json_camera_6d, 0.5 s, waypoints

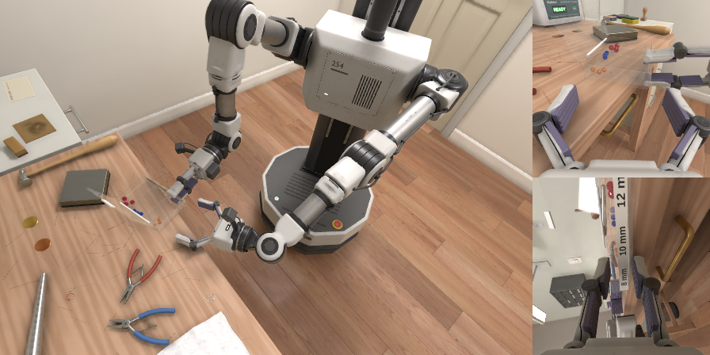R -233 44 808, -55 73 -41, 0 49 87, 26. L -192 102 770, -94 -28 20, 35 -71 61, 96. Camera 694, 10 -62 -78
{"right": {"position": [-0.233, 0.044, 0.808], "rotation": [-0.836, -0.476, 0.274, 0.003, 0.494, 0.869], "gripper": 0.026}, "left": {"position": [-0.192, 0.102, 0.770], "rotation": [0.028, -0.642, -0.766, 0.348, -0.712, 0.610], "gripper": 0.096}}

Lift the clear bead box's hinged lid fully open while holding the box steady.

{"right": {"position": [-0.233, 0.044, 0.809], "rotation": [-0.835, -0.477, 0.276, 0.005, 0.494, 0.869], "gripper": 0.043}, "left": {"position": [-0.192, 0.102, 0.770], "rotation": [0.036, -0.643, -0.765, 0.349, -0.710, 0.612], "gripper": 0.096}}
